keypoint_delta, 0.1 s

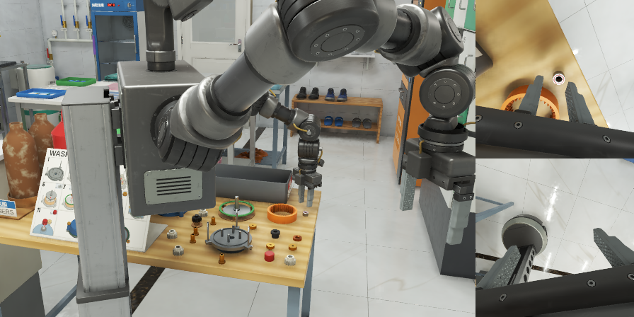R 310 334 672, 0 100 0, 26 0 -96, 110. L 255 712 1564, 0 100 0, 56 0 -83, 34. Base. Camera 765, 0 33 94, 100 -1 0

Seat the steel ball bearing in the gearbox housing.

R500500500 L502503491497500498502500501
